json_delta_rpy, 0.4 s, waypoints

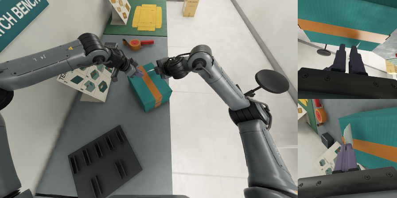R 635 -47 241, 64 34 -69, -61 -32 -72, 0. L 611 50 223, 27 -51 -82, 88 47 0, 13. Base. Head 0 64. Camera 222 0 688, 44 0 -90, 0 -100 0

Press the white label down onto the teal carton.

{"left": {"position": {"x": 0.0, "y": 0.0, "z": 0.1}, "rotation": {"roll": 0.0, "pitch": 0.1, "yaw": 0.0}, "grip": 0.07}, "base": {"forward": 0.0, "left": -0.1, "turn_left": 0.0}}
